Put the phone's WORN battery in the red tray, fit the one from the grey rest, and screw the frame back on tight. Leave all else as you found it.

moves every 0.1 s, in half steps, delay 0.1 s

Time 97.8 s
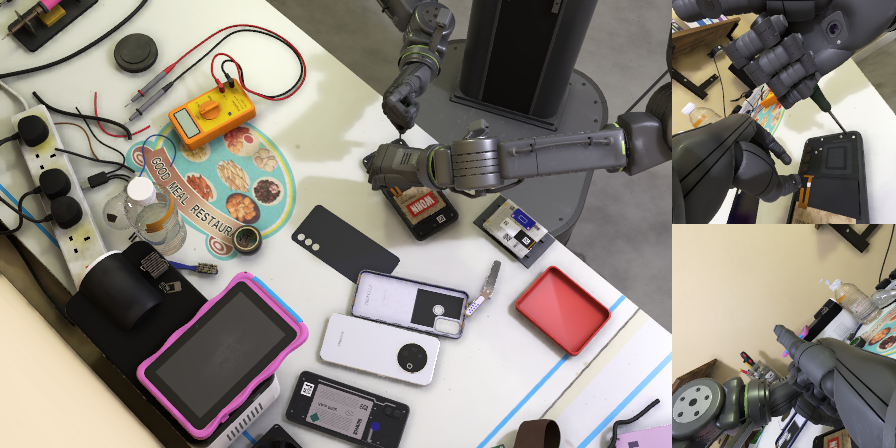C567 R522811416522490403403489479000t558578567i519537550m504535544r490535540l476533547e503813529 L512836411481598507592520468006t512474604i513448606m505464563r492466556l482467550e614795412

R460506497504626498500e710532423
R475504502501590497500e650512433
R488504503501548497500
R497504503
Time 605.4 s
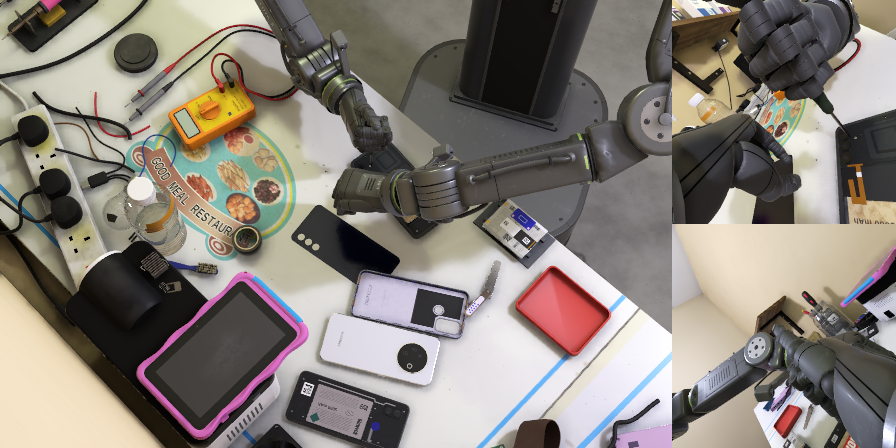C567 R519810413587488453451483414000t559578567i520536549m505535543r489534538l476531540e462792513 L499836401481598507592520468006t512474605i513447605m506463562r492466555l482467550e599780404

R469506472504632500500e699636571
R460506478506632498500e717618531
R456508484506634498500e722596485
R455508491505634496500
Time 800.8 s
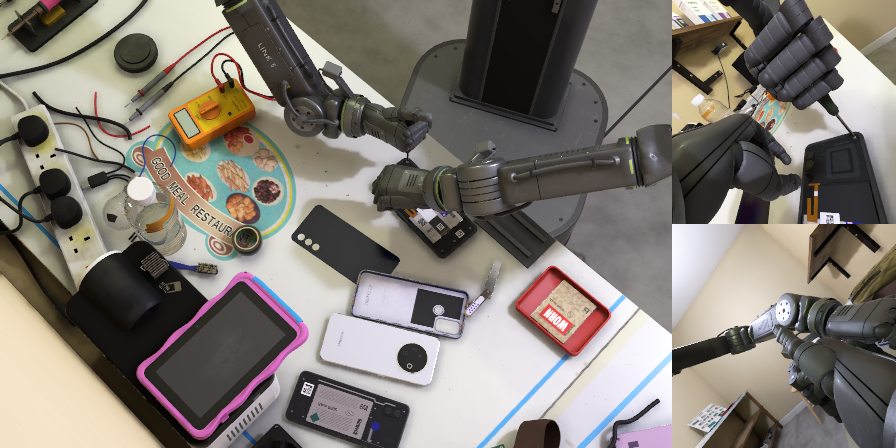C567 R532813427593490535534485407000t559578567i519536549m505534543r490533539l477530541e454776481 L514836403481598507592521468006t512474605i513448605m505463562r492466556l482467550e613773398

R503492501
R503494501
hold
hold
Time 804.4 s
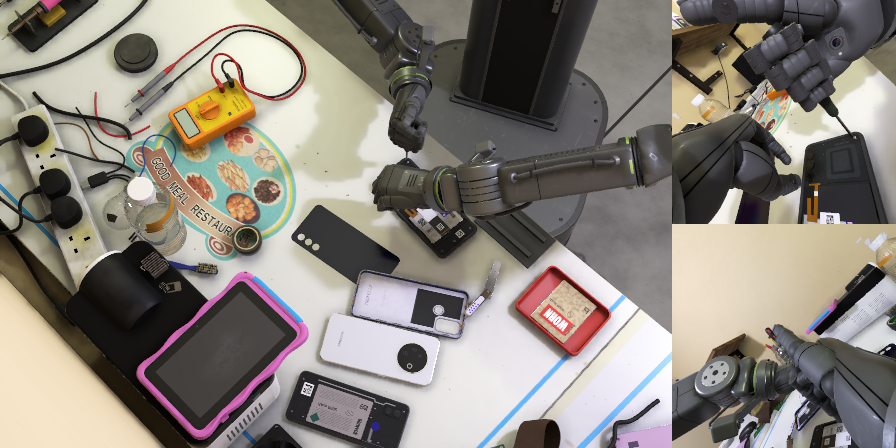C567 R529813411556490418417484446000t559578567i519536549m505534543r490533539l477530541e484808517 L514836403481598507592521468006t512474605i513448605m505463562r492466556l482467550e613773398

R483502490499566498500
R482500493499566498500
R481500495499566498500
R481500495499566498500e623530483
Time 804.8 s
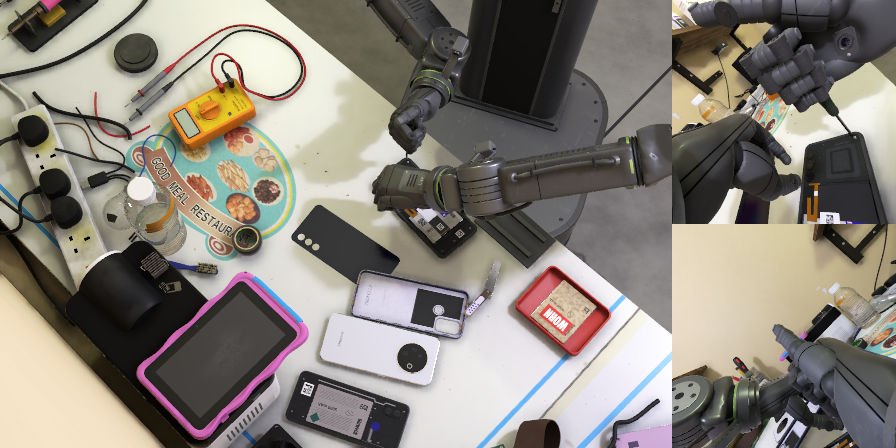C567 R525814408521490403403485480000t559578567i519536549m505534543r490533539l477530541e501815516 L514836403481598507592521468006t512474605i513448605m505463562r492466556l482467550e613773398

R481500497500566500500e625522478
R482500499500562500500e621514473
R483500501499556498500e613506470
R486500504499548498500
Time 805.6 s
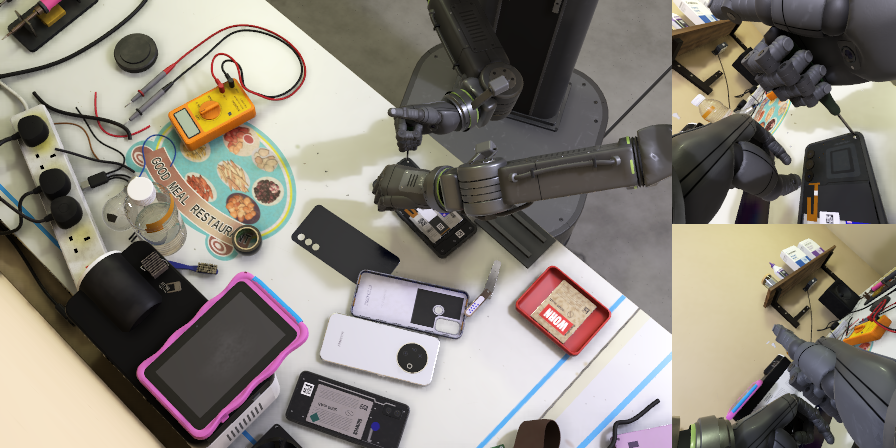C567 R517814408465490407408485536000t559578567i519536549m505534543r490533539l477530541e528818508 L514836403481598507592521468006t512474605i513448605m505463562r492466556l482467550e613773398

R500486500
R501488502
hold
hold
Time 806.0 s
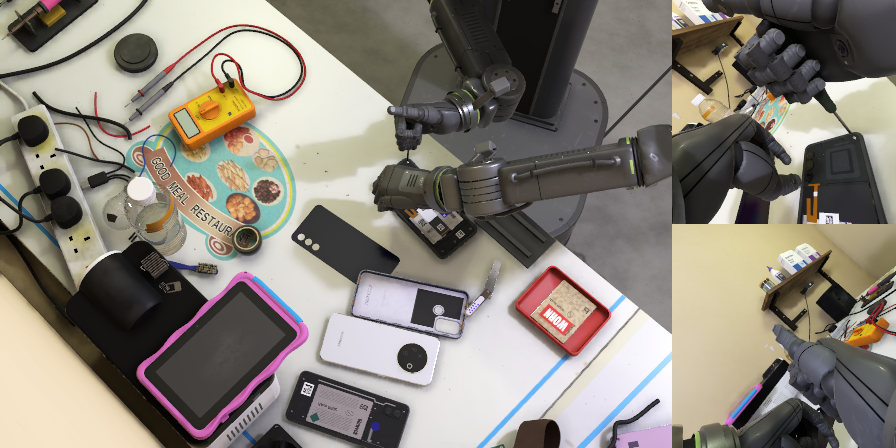C567 R517812407464490407408485537000t559578567i519536549m505534543r490533539l477530541e529818508 L514836403481598507592521468006t512474605i513448605m505463562r492466556l482467550e613773398

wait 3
R498500501
hold
hold
R499498503
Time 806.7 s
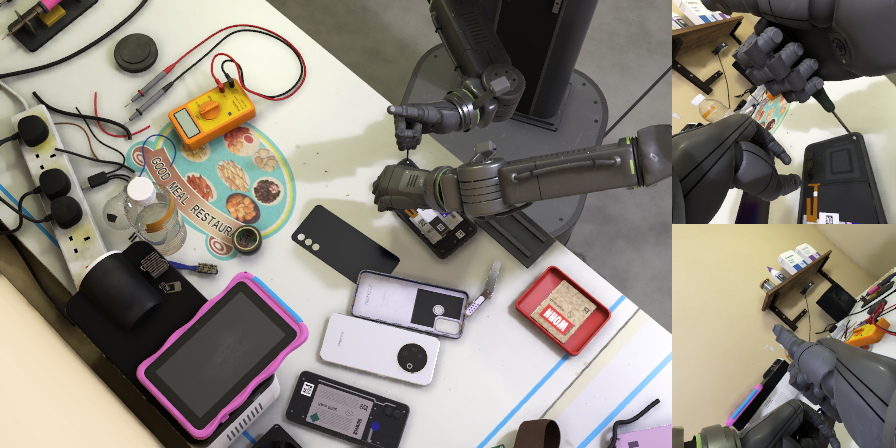C567 R517812407464489407408485537000t559578567i519536549m505534543r490533539l477530541e528818508 L514836402481598507592521468006t512474605i513448605m505463562r492466556l482467550e613773398

hold
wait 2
R513498501500458500500e455498543
R529496501500416500500
R539496510500384500500e347480590
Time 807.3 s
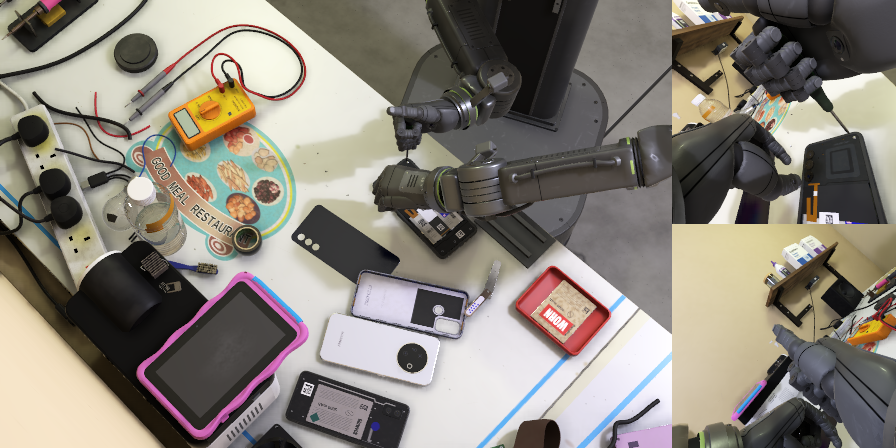C567 R519811407483490402403485519000t559578567i519536549m505534543r490533539l477530541e522818513 L515836402480598507592521468006t512474605i513448605m505463562r492466556l482467550e613773398

R542496517500372500500e312462570
R543498525500368500500e289440534
R541500531498368501500e274416489
R534502535501368502500e274388441
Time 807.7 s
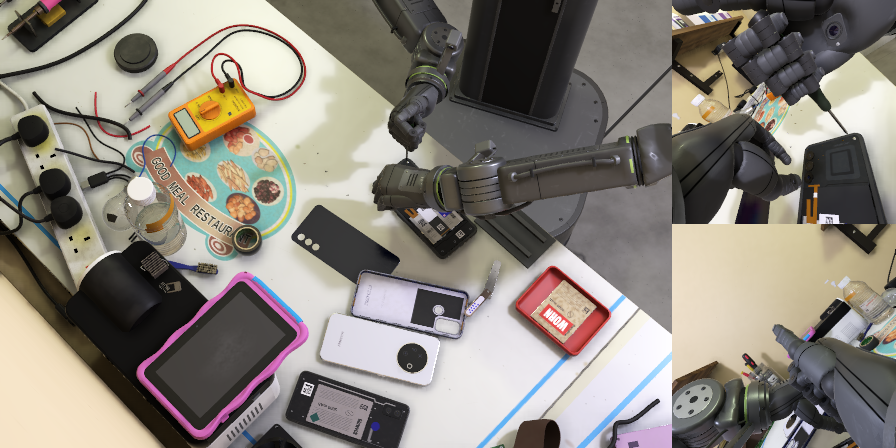C567 R529810410555488417416485447000t559578567i519536549m505534543r490533539l477530541e489810521 L514836403481598507592521468006t512474605i513448605m505463562r492466556l482467550e613773398

R523504540502370504500e292366397
R510506544503370503500
R498506546503370503500
R490508548504370505500
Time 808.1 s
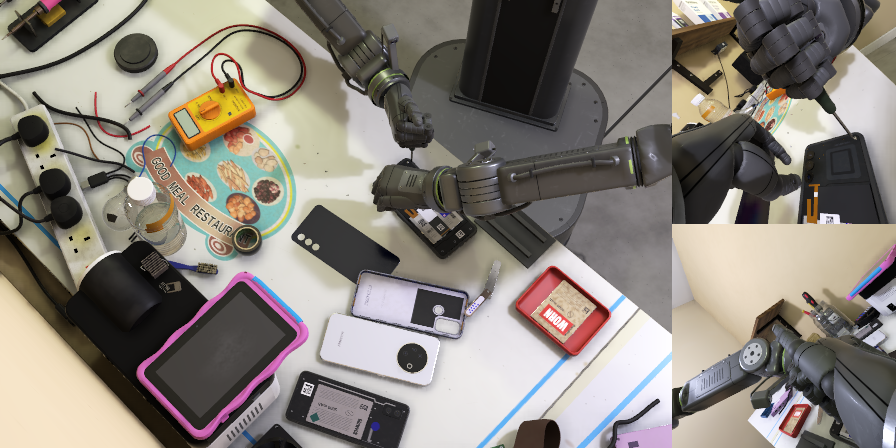C567 R534810418596487477475483405000t559578567i519536549m505534543r490533539l477530541e458788501 L514836402481598507592521468006t512474605i513448605m505463562r492466556l482467550e613773398

R485508547503374507500
R486510534503408507500
R493508518503448507500
R499506507
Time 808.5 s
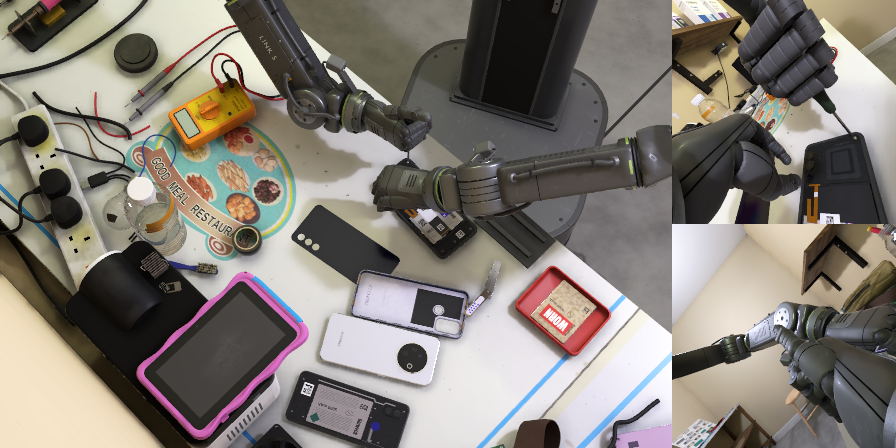C567 R532812426594489532530485406000t559578567i519536549m505534543r490533539l477530541e454778484 L514836402481598507592521468006t512474605i513448605m505463562r492466556l482467550e613773398

R502504504
R502504504
hold
R503502501
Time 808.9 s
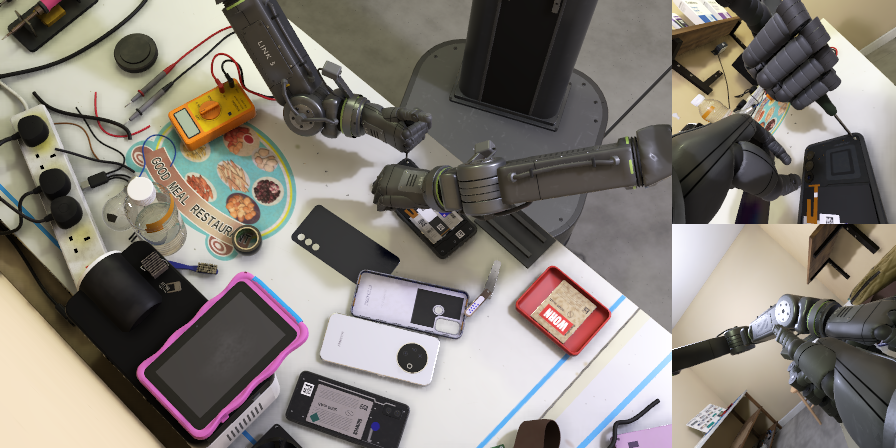C567 R532813427593490535533485407000t559578567i519536549m505534543r490533539l477530541e455778483 L514836403481598507592521468006t512474605i513448605m505463562r492466556l482467550e613773398

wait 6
R503498501
hold
hold
R503494501
R503492501
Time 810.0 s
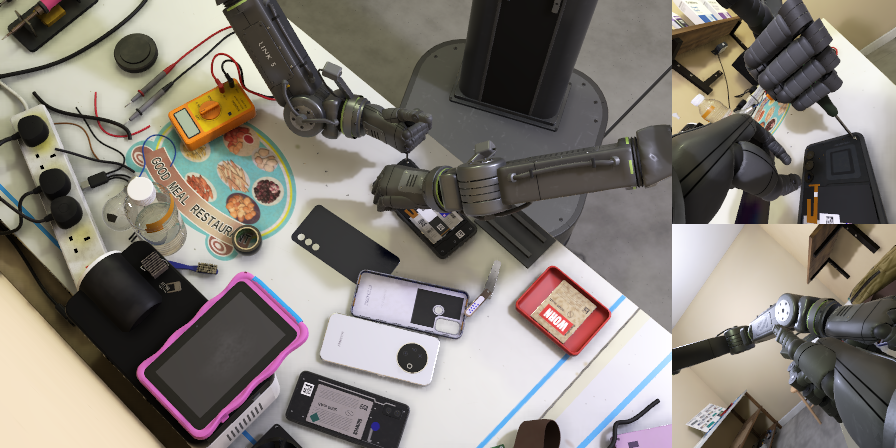C567 R532813426593490535533485407000t559578567i519536549m505534543r490533539l477530541e455778483 L514836403481598507592521468006t512474605i513448605m505463562r492466556l482467550e613773398

R503490501
hold
R503494501
R501494502
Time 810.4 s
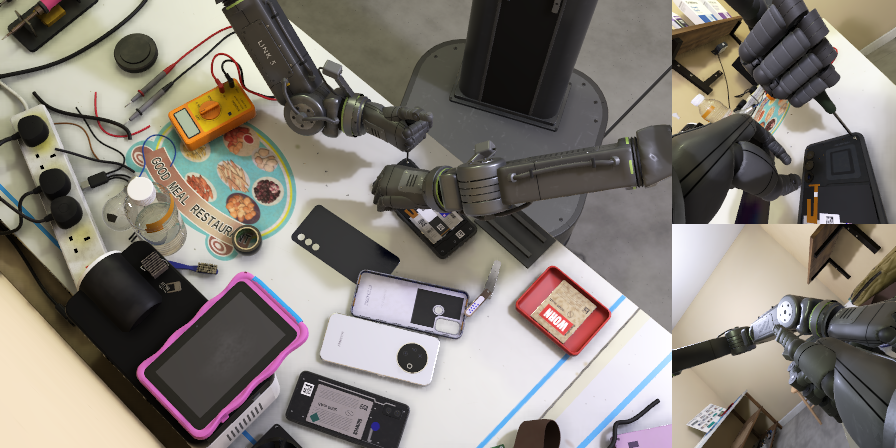C567 R532812426593490535533485407000t559578567i519536549m505534543r490533539l477530541e454777483 L514836403481598507592521468006t512474605i513448605m505463562r492466556l482467550e613773398

hold
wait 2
R503500501
R503502501
R503504501
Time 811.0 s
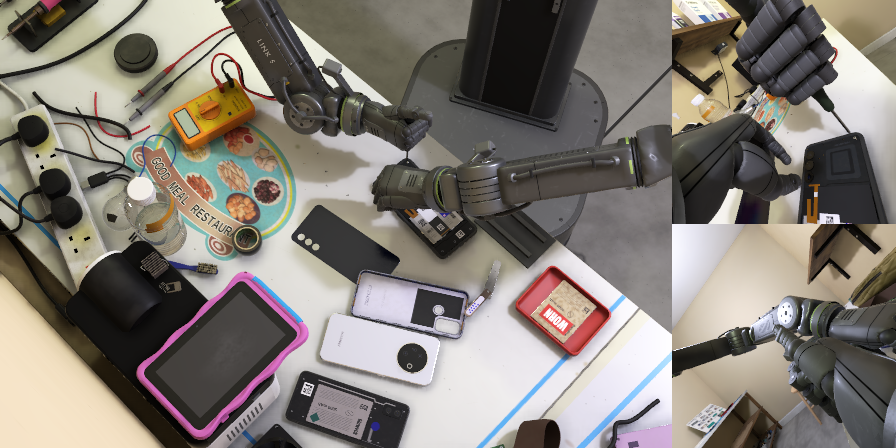C567 R532811426593490535533485407000t559578567i519536549m505534543r490533539l477530541e454777483 L514836403481598507592521468006t512474605i513448605m505463562r492466556l482467550e613773398

R503504501
R503504501
R503504501
R503504501
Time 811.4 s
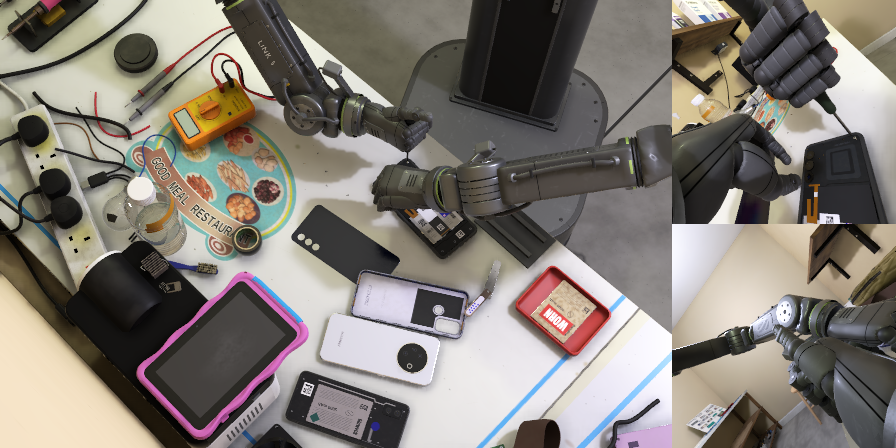C567 R532812426593490535533485407000t559578567i519536549m505534543r490533539l477530541e455778483 L514836403481598507592521468006t512474605i513448605m505463562r492466556l482467550e613773398

R503504501
hold
hold
R503496503
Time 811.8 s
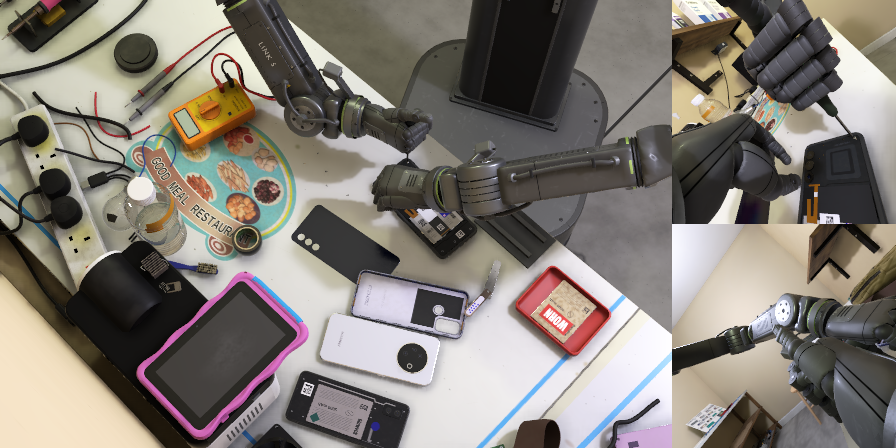C567 R532813426593490535533485407000t559578567i519536549m505534543r490533539l477530541e455778483 L514836403481598507592521468006t512474605i513448605m505463562r492466556l482467550e613773398

R501492502
R501492502
R501492502
R503496501
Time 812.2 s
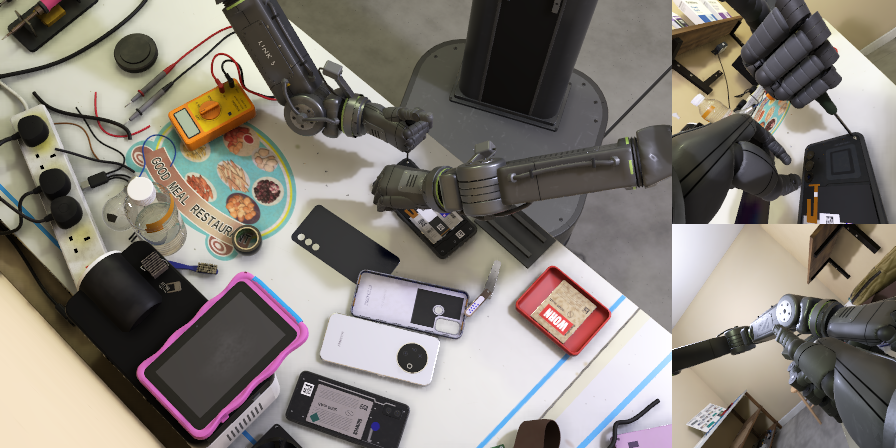C567 R532812426593490535533485407000t559578567i519536549m505534543r490533539l477530541e454778483 L514836403481598507592521468006t512474605i513448605m505463562r492466556l482467550e613773398

hold
R503500501
R503502501
hold
R503504501
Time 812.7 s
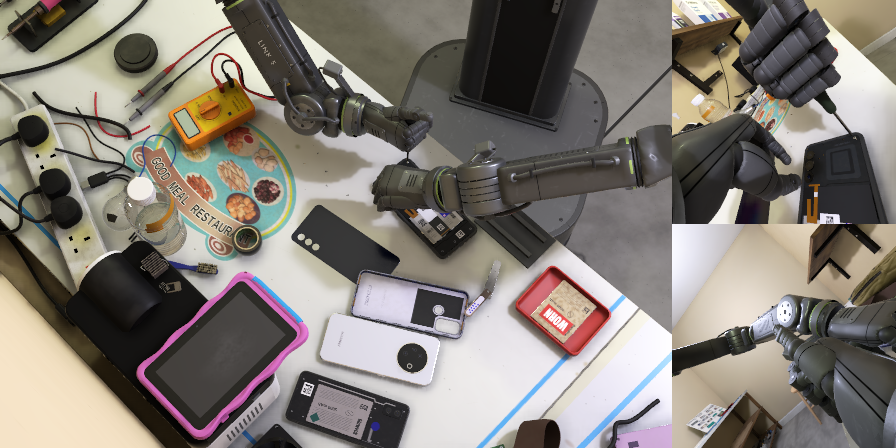C567 R532812426593490535533485407000t559578567i519536549m505534543r490533539l477530541e455778483 L514836403481598507592521468006t512474605i513448605m505463562r492466556l482467550e613773398

R503504501
R503504501
hold
hold
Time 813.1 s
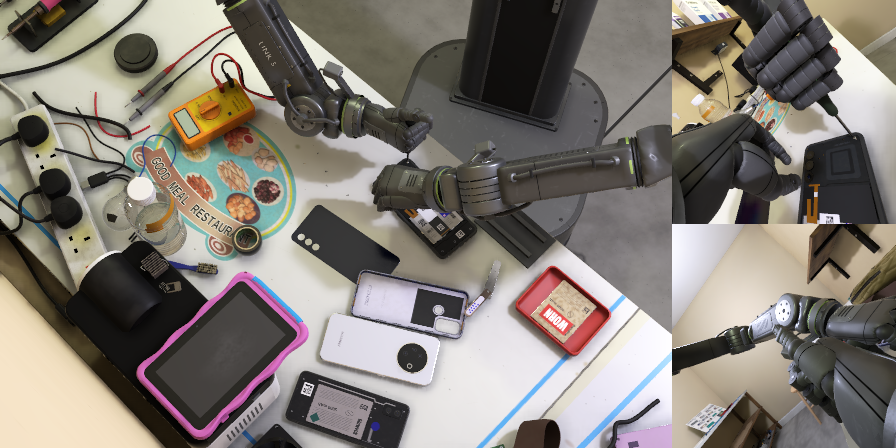C567 R532813426593490535533485407000t559578567i519536549m505534543r490533539l477530541e455778483 L514836403481598507592521468006t512474605i513448605m505463562r492466556l482467550e613773398

hold
R501502502
R501504502
R501506502
R502506499502508499500
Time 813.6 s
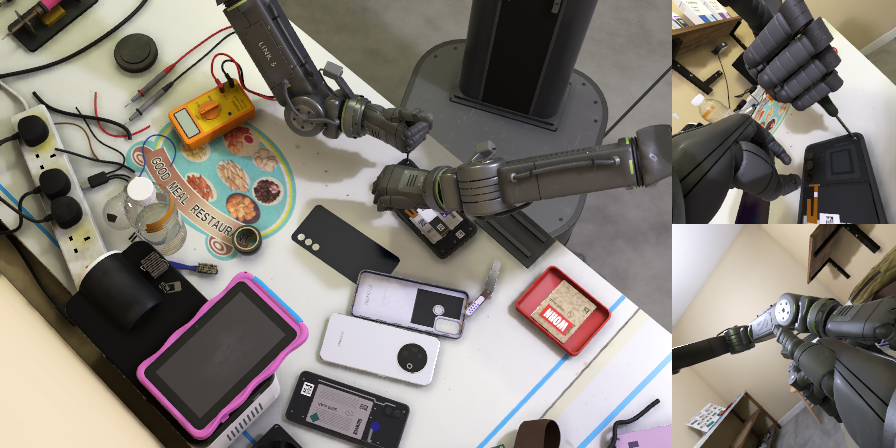C567 R532813426593491535533485407000t559578567i519536549m505534543r490533539l477530541e455778483 L514836403481598507592521468006t512474605i513448605m505463562r492466556l482467550e613773398

R503504497502520499500
R505504491501532497500
R504504490501540497500
R505504487501544497500
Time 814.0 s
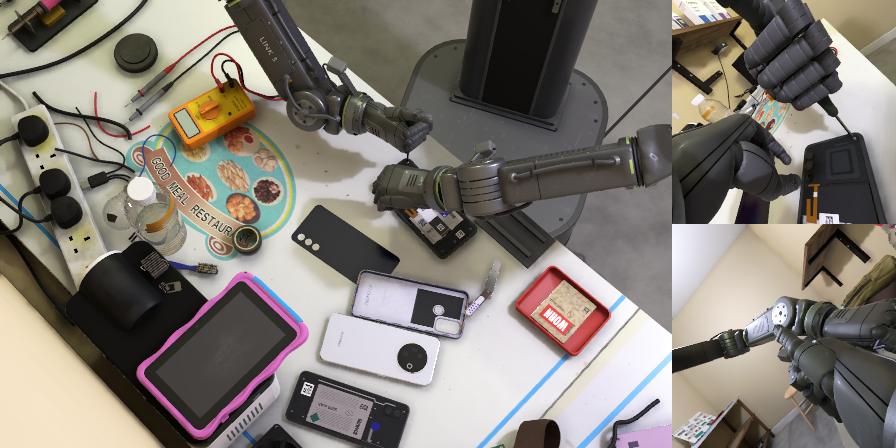C567 R533813425597491524522484404000t559578567i519536549m505534543r490533539l477530541e454780488 L514836403481598507592521468006t512474605i513448605m505463562r492466556l482467550e613773398

R504504488501546497500
R503504486501546497500
R503504486501548497500
R502504484501548497500
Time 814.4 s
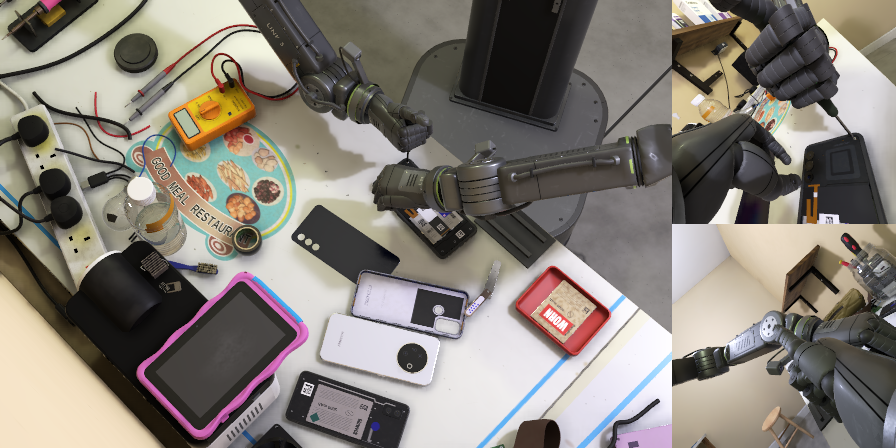C567 R534813422600491498496484401000t559578567i519536549m505534543r490533539l477530541e456784497 L514836403481598507592521468006t512474605i513448605m505463562r492466556l482467550e613773398

R500504485501548497500
R500504485501548497500
R498504486501548497500e542548554
R496504486501550497500e551552554
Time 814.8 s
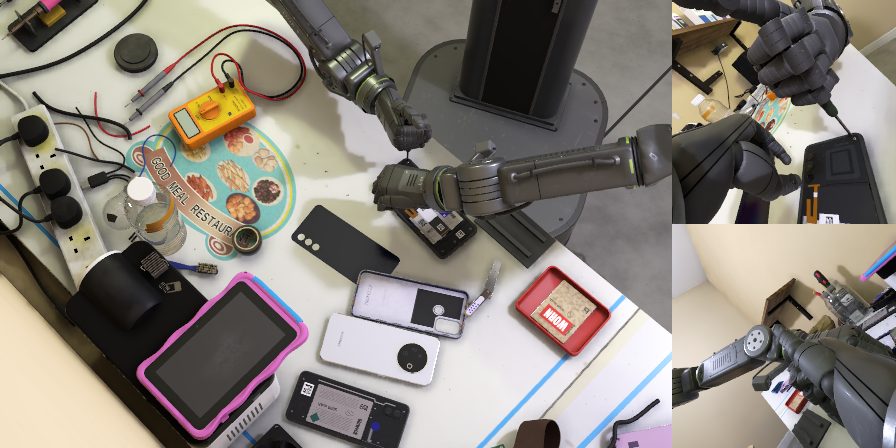C567 R534813418595490470469484406000t559578567i519536549m505534543r490533539l477530541e461791506 L514836403481598507592521468006t512474605i513448605m505463562r492466556l482467550e613773398

R496504486501552497500
R494504485499554498500
R492504486499556498500
R489504485499560498500
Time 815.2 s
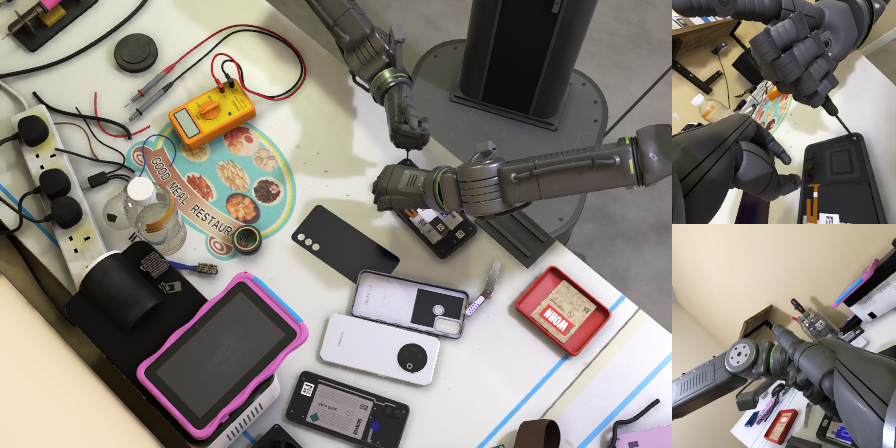C567 R532813414582490443443484420000t559578567i519536549m505534543r490533539l477530541e473801516 L514836403481598507592521468006t512474605i513448605m505463562r492466556l482467550e613773398

R488504486501564497500
R485504485501566497500
R484504487501566497500
R482504488499566498500
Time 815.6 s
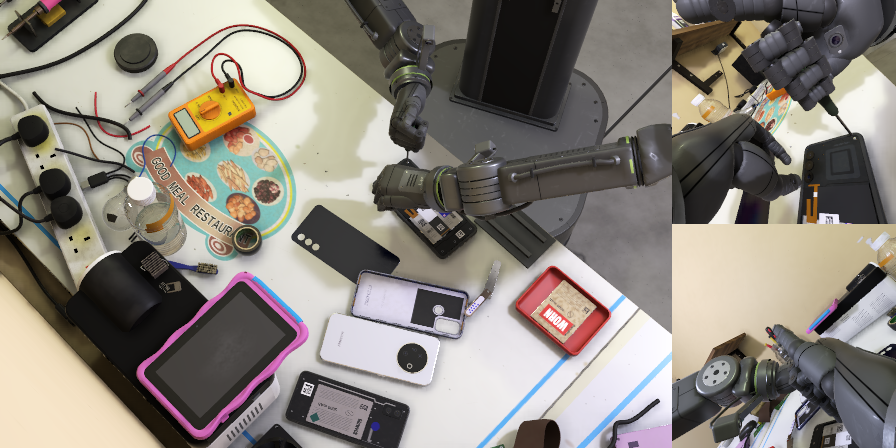C567 R529813410556490418418485445000t559578567i519536549m505534543r490533539l477530541e493811523 L514836403481598507592521468006t512474605i513448605m505463562r492466556l482467550e613773398

R481504491499568498500e617534494
R482504493499568498500
R480504493499566498500
R481504495499566498500e587518459
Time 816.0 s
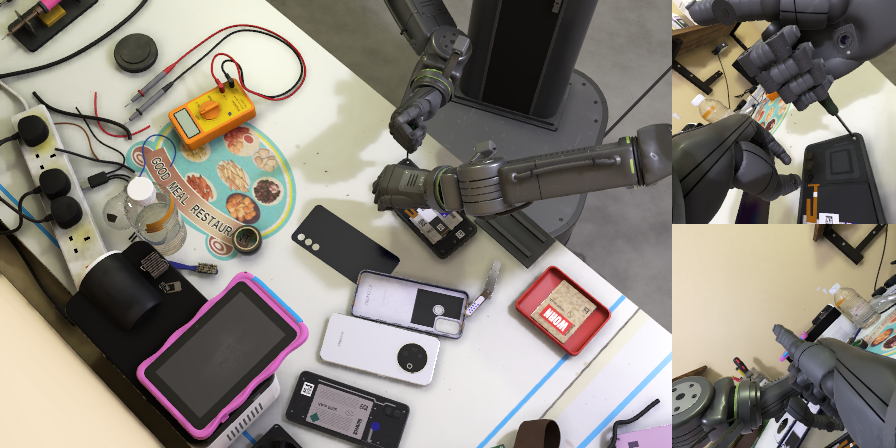C567 R525813408521490403403485481000t559578567i519536549m505534543r490533539l477530541e512816521 L514836403481598507592521468006t512474605i513448605m505463562r492466556l482467550e613773398

R480504498499564498500e576514449
R480504500499562498500e571510446
R481504501499556498500
R484504504498548501500
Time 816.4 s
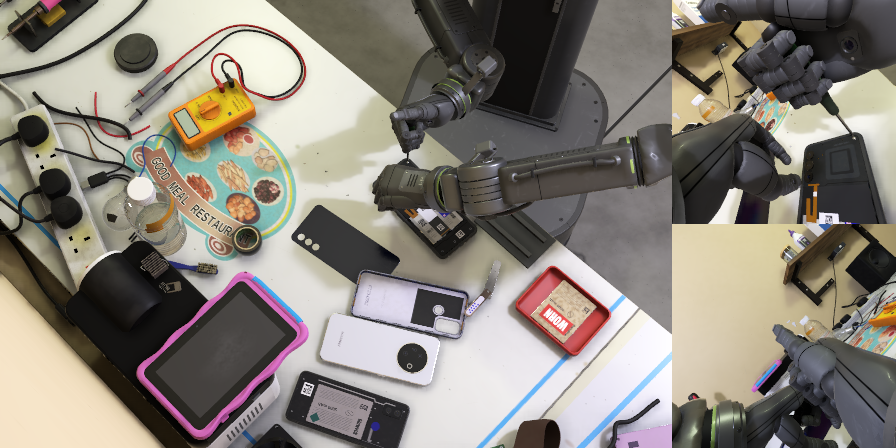C567 R520813407484490402403485517000t559578567i519536549m505534543r490533539l477530541e525818513 L514836403481598507592521468006t512474605i513448605m505463562r492466556l482467550e613773398

R489502505498538501500e537502459
R493498503497524499500e510502468
R496494500497512499500e493502477
R498492501
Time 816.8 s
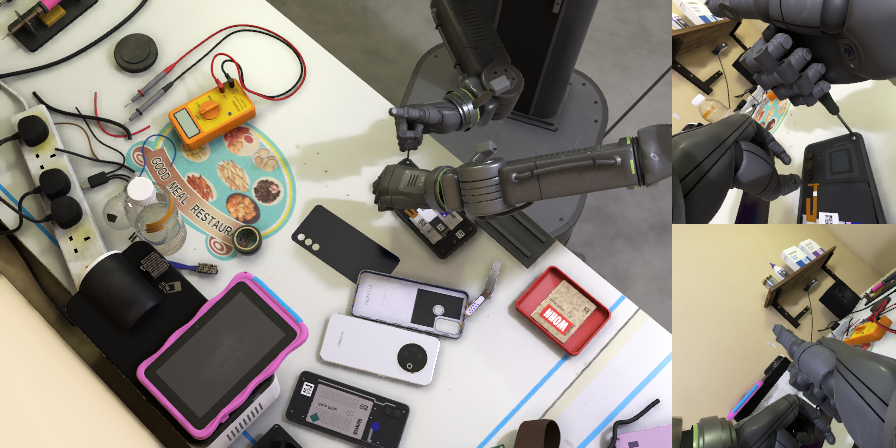C567 R517813408465490407408485536000t559578567i519536549m505534543r490533539l477530541e528818508 L514836402481598507592521468006t512474605i513448605m505463562r492466556l482467550e613773398

R499488503
R499490503
hold
hold
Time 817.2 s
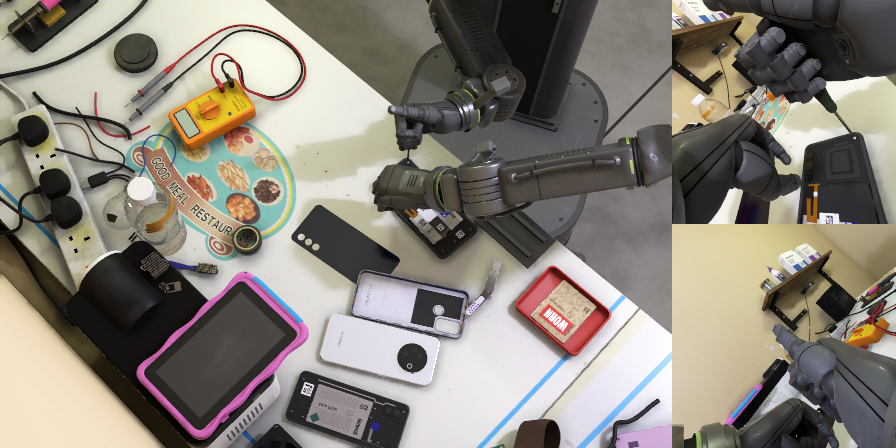C567 R517812408464490407408485537000t559578567i519536549m505534543r490533539l477530541e528818507 L514836403481598507592521468006t512474605i513448605m505463562r492466556l482467550e613773398

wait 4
R499500503
hold
hold
R513498501500458500500e455500543
R529496501500416500500e399494575
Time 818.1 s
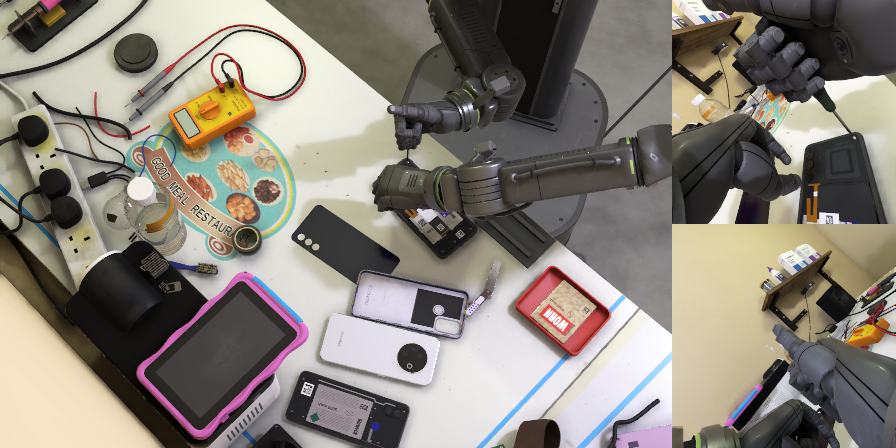C567 R518812407469490406407485533000t559578567i519536549m505534543r490533539l477530541e526818509 L514836402481598507592521468006t512474605i513448605m505463562r492466556l482467550e613773398

R541496509500384500500e347480590
R544496516500372500500
R543498525500368500500
R540498529500368500500
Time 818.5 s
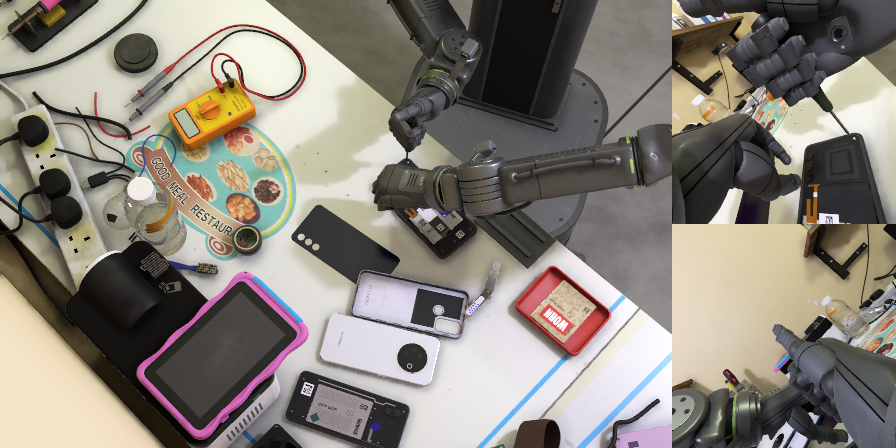C567 R527811409538489408408485464000t559578567i519536549m505534543r490533539l477530541e498813521 L514836403481598507592521468006t512474605i513448605m505463562r492466556l482467550e613773398

R533500536501368502500
R524502542501370502500
R512506545503370503500
R500506546503370503500
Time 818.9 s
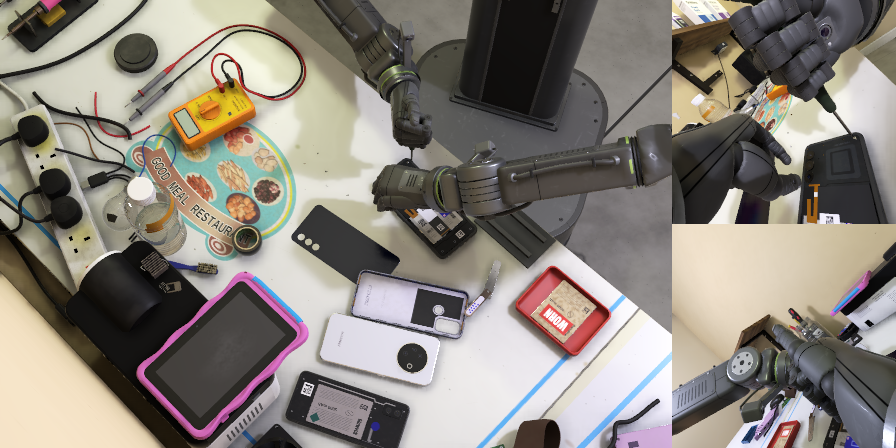C567 R534810416591487460458483411000t559578567i519536549m505534543r490533539l477530541e464794508 L514836403481598507592521468006t512474605i513448605m505463562r492466556l482467550e613773398

R489508546502370506500
R484510546503374507500
R487510536503408507500
R493508520503448507500
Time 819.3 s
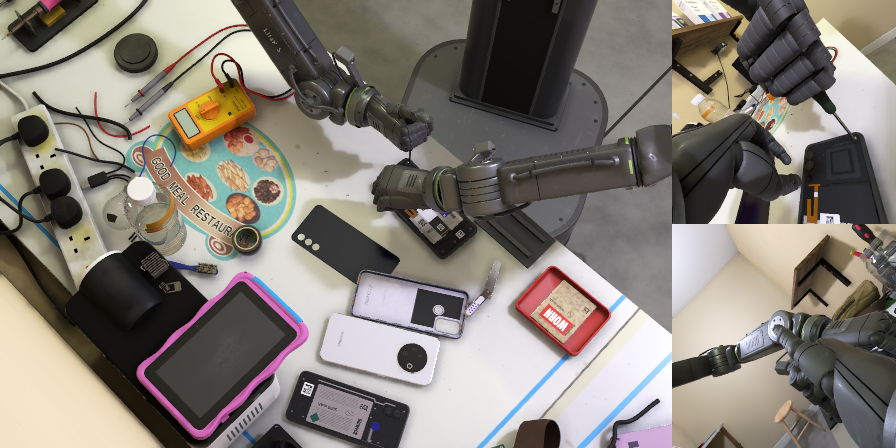C567 R533812425596489526524484404000t559578567i519536549m505534543r490533539l477530541e454779486 L514836402481598507592521468006t512474605i513448605m505463562r492466556l482467550e613773398

R499506509
R502504504501492502500
hold
R503504501
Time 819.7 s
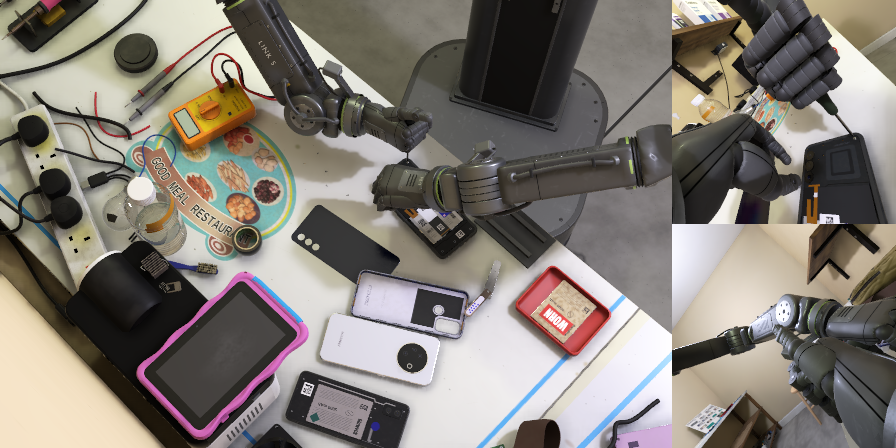C567 R532813427593490535533485407000t559578567i519536549m505534543r490533539l477530541e455778483 L514836403481598507592521468006t512474605i513448605m505463562r492466556l482467550e613773398

hold
hold
hold
R501496502
R501492502
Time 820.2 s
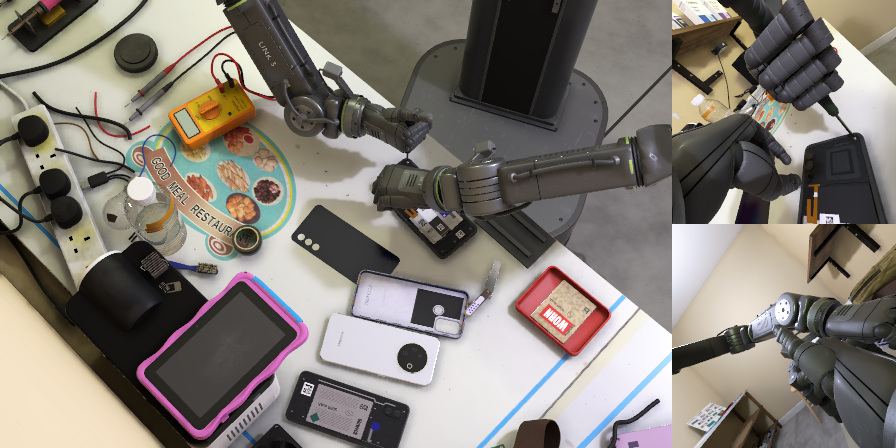C567 R532813427593490535534485407000t559578567i519536549m505534543r490533539l477530541e455778483 L514836403481598507592521468006t512474605i513448605m505463562r492466556l482467550e613773398

hold
R503492501
hold
hold
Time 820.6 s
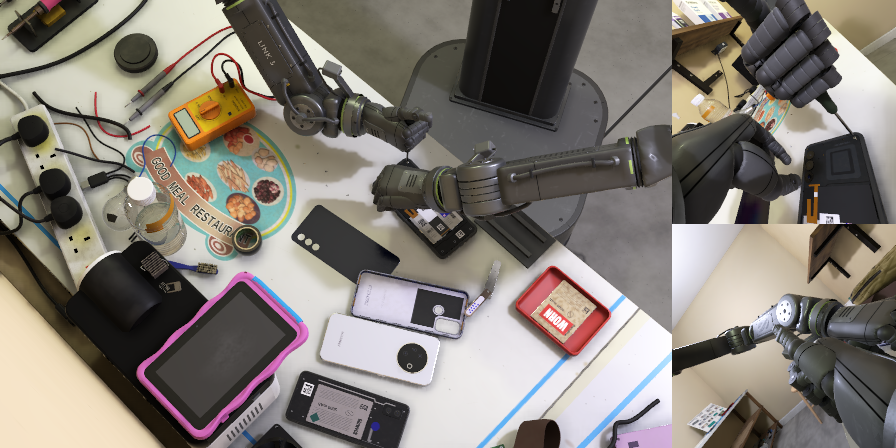C567 R532812427593490535534485407000t559578567i519536549m505534543r490533539l477530541e454778483 L514836403481598507592521468006t512474605i513448605m505463562r492466556l482467550e613773398

R503500501
R503502501
R503504501
R503504501
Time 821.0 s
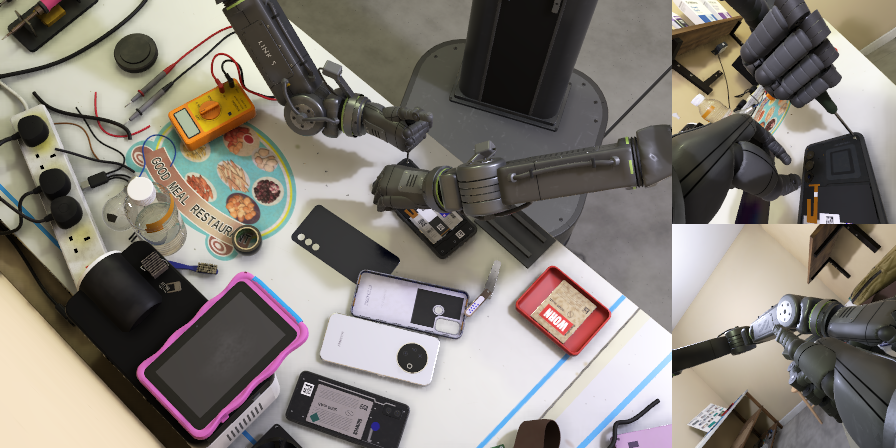C567 R532812427593490535534485407000t559578567i519536549m505534543r490533539l477530541e455778483 L514836403481598507592521468006t512474605i513448605m505463562r492466556l482467550e613773398

R503504501
R503504501
hold
hold
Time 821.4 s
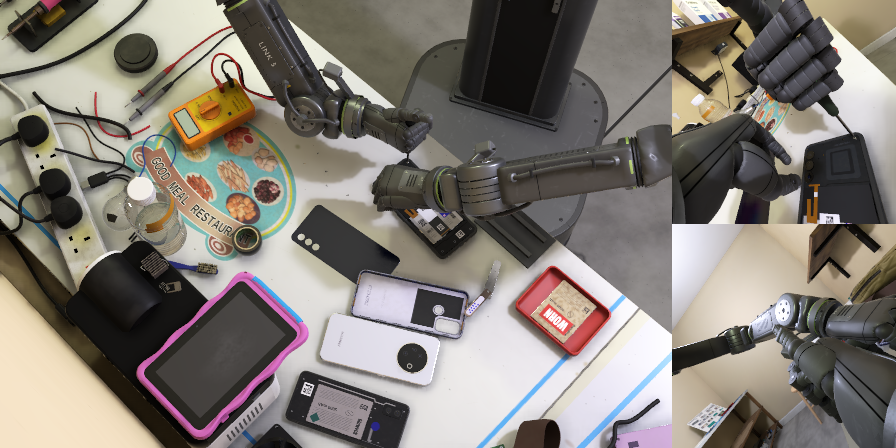C567 R532813426593490535534485407000t559578567i519536549m505534543r490533539l477530541e455778483 L514836403481598507592521468006t512474605i513448605m505463562r492466556l482467550e613773398

R500504500
R500506500500502500500
R501506497500510500500
R502506495502520499500
R505506491501530497500
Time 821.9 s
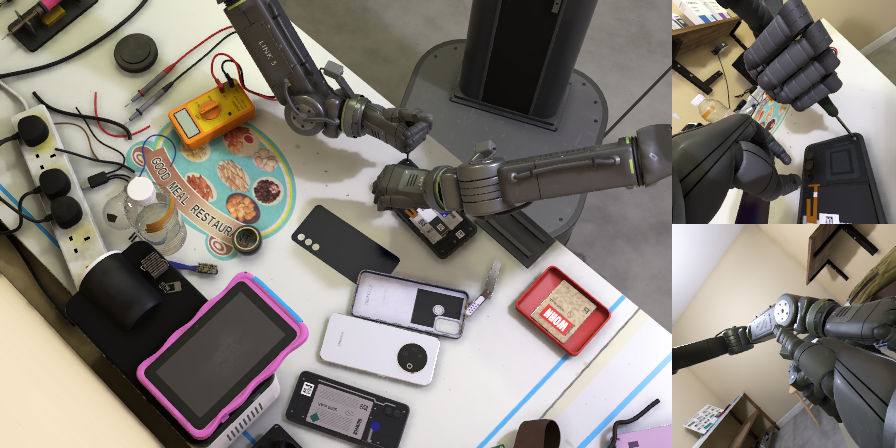C567 R533813426595491531529485406000t559578567i519536549m505534543r490533539l477530541e455779484 L514836403481598507592521468006t512474605i513448605m505463562r492466556l482467550e613773398

R504506490501538497500
R505504487501544497500
R505504485501546497500i500501498
R503506486501548497500
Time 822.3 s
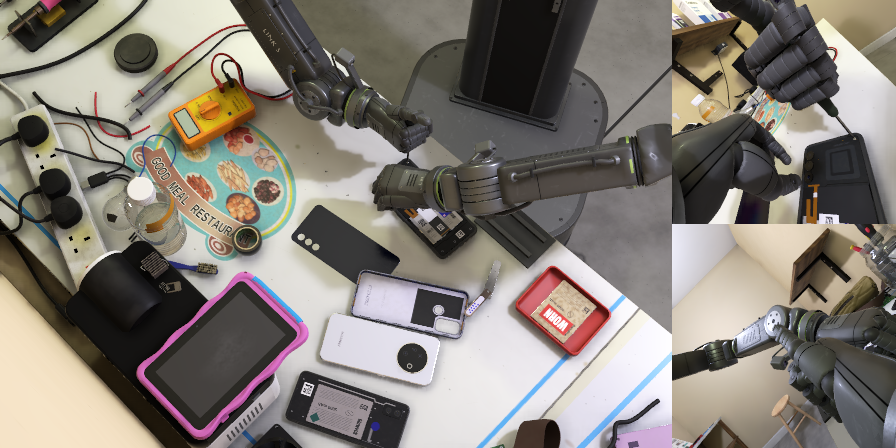C567 R533813423599491508506484401000t559578567i519536549m505534543r490533539l477530541e455782492 L514836403481598507592521468006t512474605i513448605m505463562r492466556l482467550e613773398

R503506486501548497500
R501506487501548497500e521536550
R500504485501548497500
R498504486501548497500
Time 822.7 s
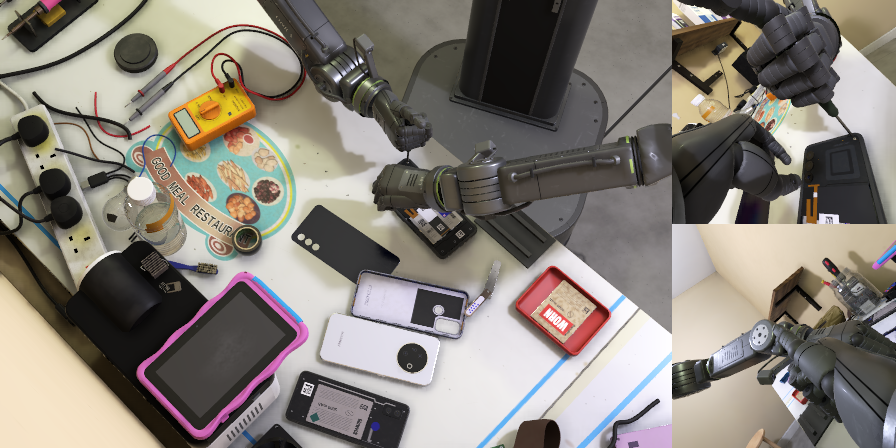C567 R534813419598491480479484404000t559578567i519536549m505534543r490533539l477530541e458787501 L514836403481598507592521468006t512474605i513448605m505463562r492466556l482467550e613773398

R498506486501548497500
R496506486499550498500
R496504486499550498500
R494504485499554498500
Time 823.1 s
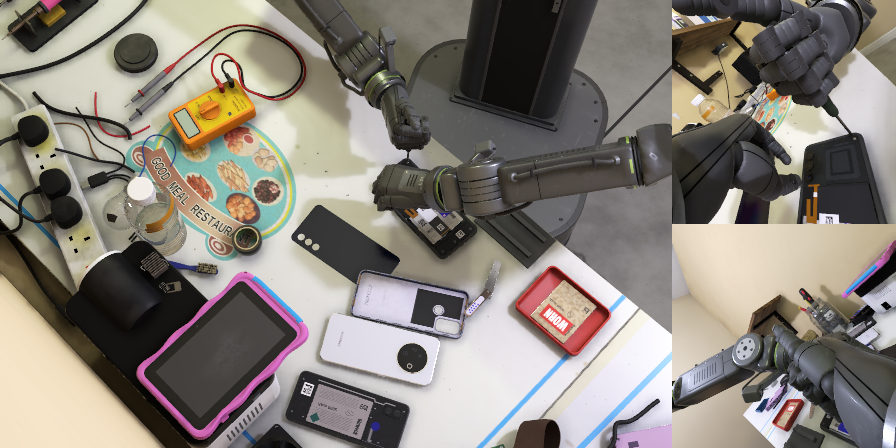C567 R533813416588491453452484413000t559578567i519536549m505534543r490533539l477530541e466796511 L514836403481598507592521468006t512474605i513448605m505463562r492466556l482467550e613773398

R491504484501556497500
R489504485501560497500e600562551
R488504486499564498500e608560541
R486504486499566498500
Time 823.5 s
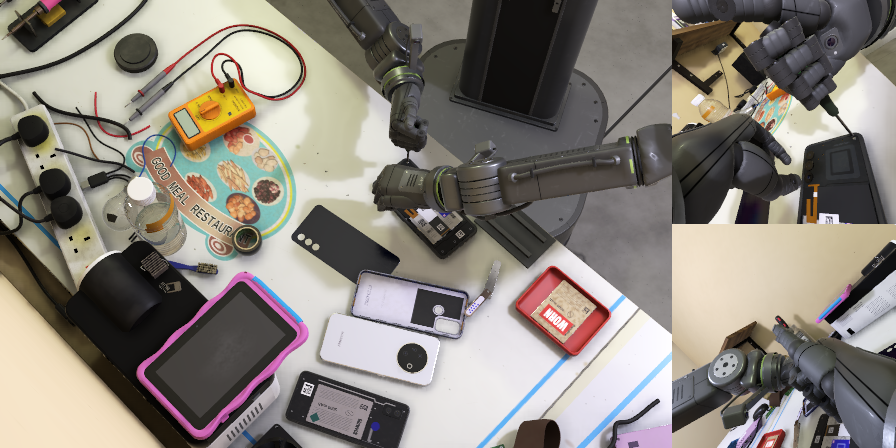C567 R530813412567490427426485434000t559578567i519536549m505534543r490533539l477530541e481806520 L514836403481598507592521468006t512474605i513448605m505463562r492466556l482467550e613773398

R482506488499566498500
R480506489499566498500
R481506491500566500500
R482506493499566498500
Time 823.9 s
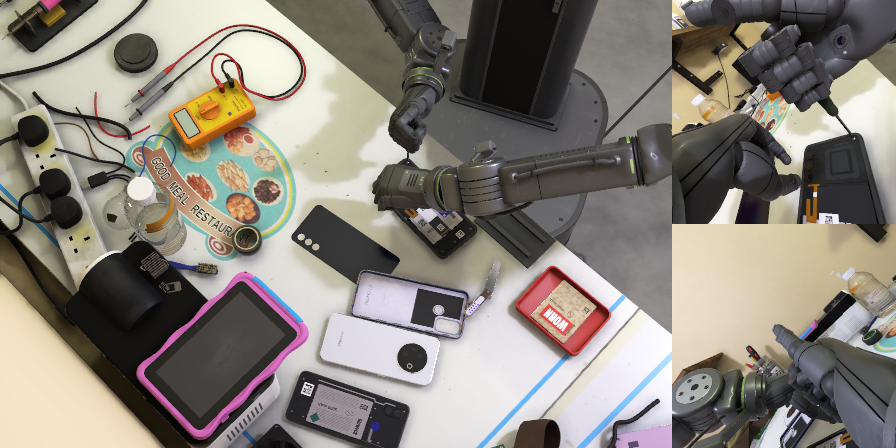C567 R526813409535490407407485467000t559578567i519536549m505534543r490533539l477530541e501814522 L514836403481598507592521468006t512474605i513448605m505463562r492466556l482467550e613773398

R480506493499566498500
R479504496499566498500
R478504499499566498500
R478504500499562498500
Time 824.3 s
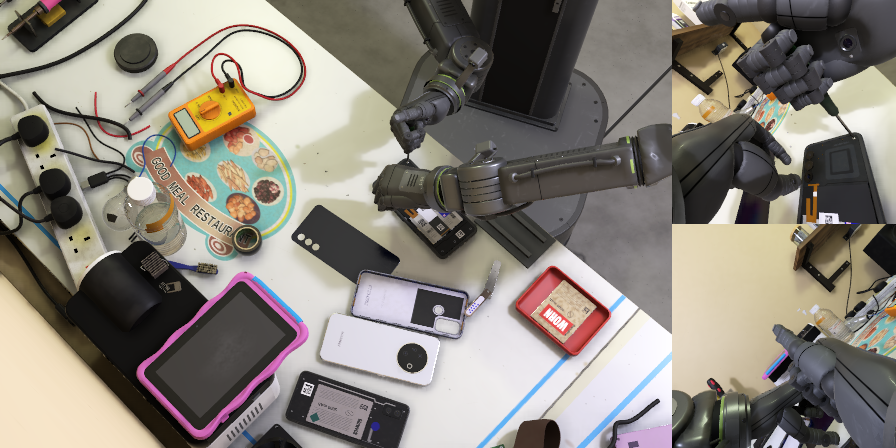C567 R522813407497491400401485504000t559578567i519536549m505534543r490533539l477530541e521817518 L514836403481598507592521468006t512474605i513448605m505463562r492466556l482467550e613773398

R482504503498556501500e568504450
R484504504498546501500e540502451
R489504505498538501500e517504452
R490500502e500504463
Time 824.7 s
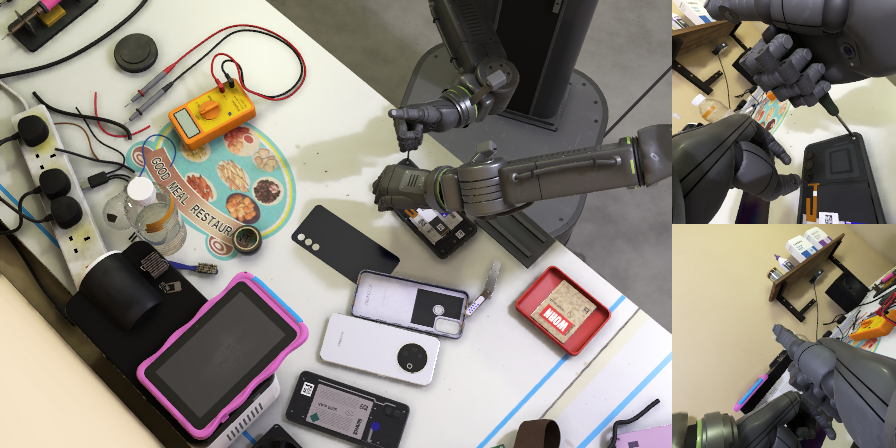C567 R518813407469491405407485532000t559578567i519536549m505534543r490533539l477530541e529818510 L515836403481598507592521468006t512474605i513448605m505463562r492466556l482467550e613773398

R494496502e490504476
R496492502497504499500e488502488
R499488503
hold
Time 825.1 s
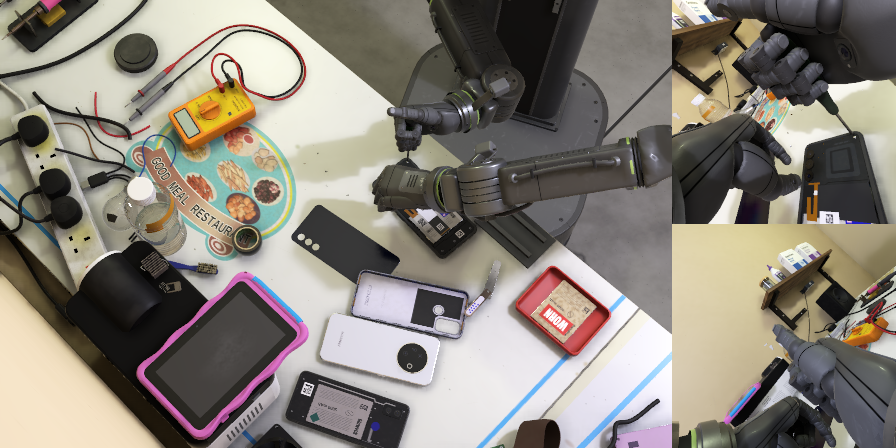C567 R517812408464490407408486537000t559578567i519536549m505534543r490533539l477530541e528818508 L514836402481598507592521468006t512474605i513448605m505463562r492466556l482467550e613773398

hold
hold
hold
R513498501500458500500e457498542
R529496501500416500500
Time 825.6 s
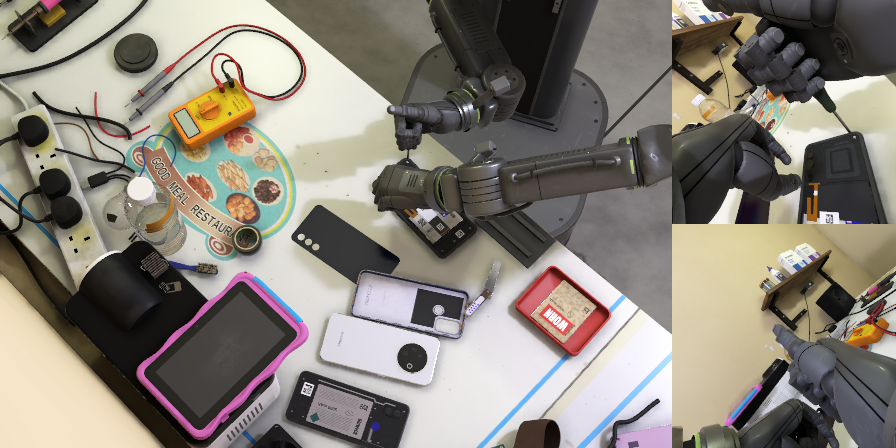C567 R517812407465490407408486536000t559578567i519536549m505534543r490533539l477530541e526818509 L514836402481598507592521468006t512474605i513448605m505463562r492466556l482467550e613773398

R541496509500384500500e349480589
R544496516500372500500e312462568
R543498525498368501500
R541498531498368501500
